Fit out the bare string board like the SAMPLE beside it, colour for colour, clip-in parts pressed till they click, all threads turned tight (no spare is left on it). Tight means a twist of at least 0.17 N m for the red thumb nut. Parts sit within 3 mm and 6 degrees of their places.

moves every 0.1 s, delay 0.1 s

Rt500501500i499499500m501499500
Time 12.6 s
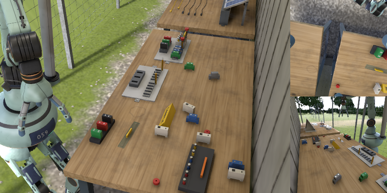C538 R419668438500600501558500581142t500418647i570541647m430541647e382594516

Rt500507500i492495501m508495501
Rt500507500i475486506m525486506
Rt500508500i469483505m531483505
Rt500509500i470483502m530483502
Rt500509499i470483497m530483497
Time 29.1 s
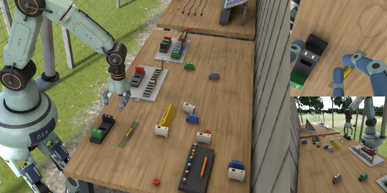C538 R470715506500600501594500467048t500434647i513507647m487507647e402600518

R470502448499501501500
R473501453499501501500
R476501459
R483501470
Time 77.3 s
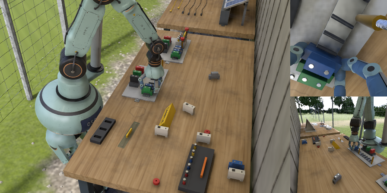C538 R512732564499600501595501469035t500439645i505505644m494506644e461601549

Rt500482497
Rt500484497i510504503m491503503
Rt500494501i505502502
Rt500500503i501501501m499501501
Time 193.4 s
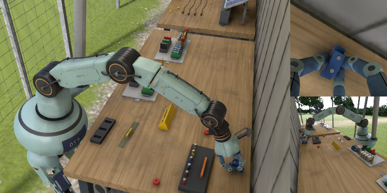C538 R584732441542590487472500404013t500477648i508506647m493506647e482647483

Rt500515494i495491496m505491496
Rt500515493i495489495m505490495
Rt500516493m505489495
R500500500
R500498500
R500496501
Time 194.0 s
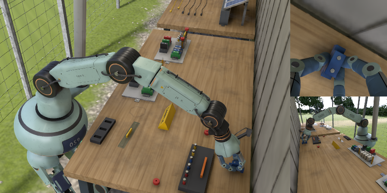C538 R584732441542590487472500404012t500477648i508506647m493506647e482647483

R498492505
R495488511
R490487524
R486488536
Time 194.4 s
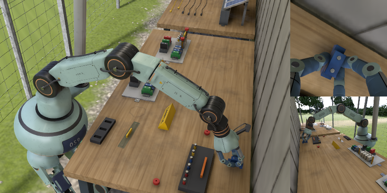C538 R581727449542590487472500404012t500477648i508506647m493506647e480640486

R484491543
R483494544
R482496544
R482497544
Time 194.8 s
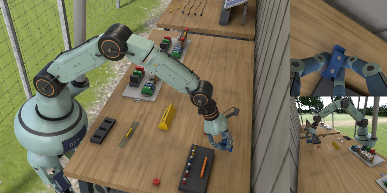C538 R575724465542590487472499404012t500477648i508506647m493506647e474627495

R483498545
R483498545
R482499545501500500500
R483500544
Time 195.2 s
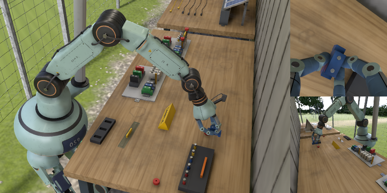C538 R566723488543589487471500404012t500477648i508506647m493506647e469618503

R483501544
R483503544
R484506542
R486508537
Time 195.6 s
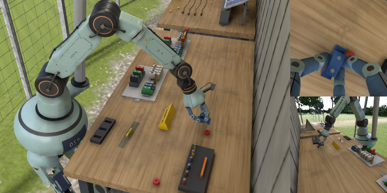C538 R560725504543589487472500404012t500477648i508506647m493506647e465614510

R490510525
R494510513
R497507505
hold
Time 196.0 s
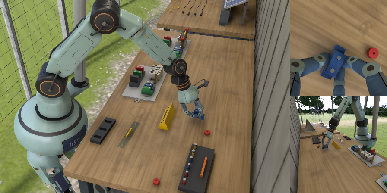C538 R557728512542590487471500404012t500477648i508506647m493506647e466614513

hold
hold
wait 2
R500502500
R500504500500500499500
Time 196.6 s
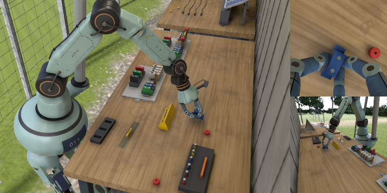C538 R557729512542590487471500404012t500477648i508506647m493506647e466614513

R500506500
R500505500
R500504500
R500504500
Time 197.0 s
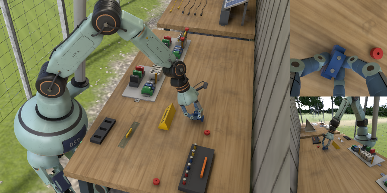C538 R557731512543589487471500404012t500477648i508506647m493506647e467615513

R500504500
R500503500
hold
R500500500
hold
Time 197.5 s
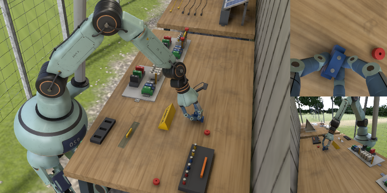C538 R557732512543589487471500404012t500477648i508506647m493506647e467616513

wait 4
Rt500494499i504502500m496502500
Rt500487503
Rt500487503
Rt500487502i504502500m496502500
Rt500487501i504502500m496502500
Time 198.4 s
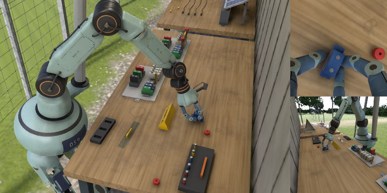C538 R557732512543589487471500404027t500463651i511508647m489507647e468616513

Rt500486501m496501500
Rt500486500
Rt500486499i501500500
Rt500486499
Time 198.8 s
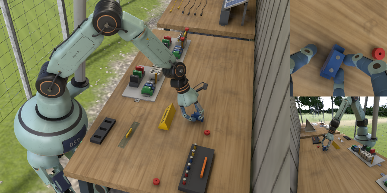C538 R557732512543589487471500404041t500448651i514509647m486508647e467616513

Rt500486498
Rt500486497
Rt500487497
Rt500489497
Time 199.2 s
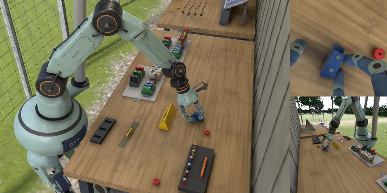C538 R557732512543589487471500404053t500430649i515509647m485509647e467616513

R500498500t500493498
R500494500t500496499
R501489500
R502485500499498501500
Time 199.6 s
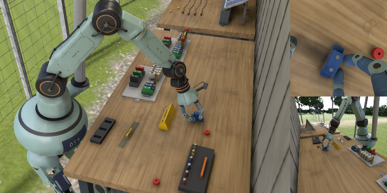C538 R557730512543589487471500404059t500421646i515509647m485509647e466614513

R504485499495487506500
R506488499491474511500
R507492499489465514500
R507493499489460516500
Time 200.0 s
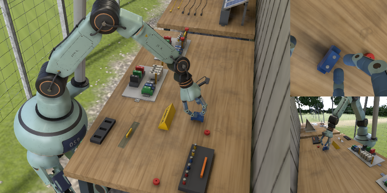C538 R559724511536593490498490401060t500421646i515509647m485509647e467615512

R508494500490458516500
R508496500492457515500
R508497499495457515500
R509496499497457514500
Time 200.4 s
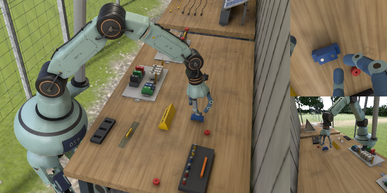C538 R562722511518598495559485421060t500421646i515509647m485509647e474622512

R509496499498461512500
R508497499499467510500
R507498500500477507500
R506498500501487504500
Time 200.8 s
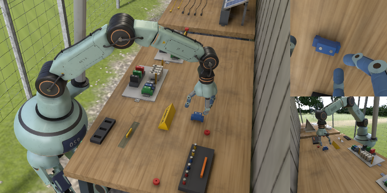C538 R565721511502600499593498463060t500421646i515509647m485509647e481631512

hold
R501499500500499500500
hold
R500500500
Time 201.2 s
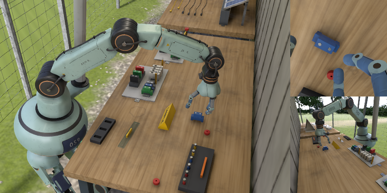C538 R566720511500600500596500471060t500421646i515509647m485509647e483633512

R500501500t500501500
R500507500
R501514501
R501522501500499500500
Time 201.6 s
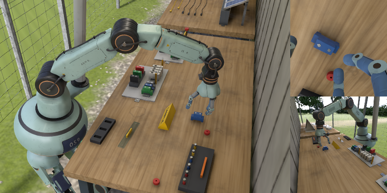C538 R566723511500600500596500471059t500422646i515509647m485509647e483634512

R501527501
R500524501
R500517501
R500509500
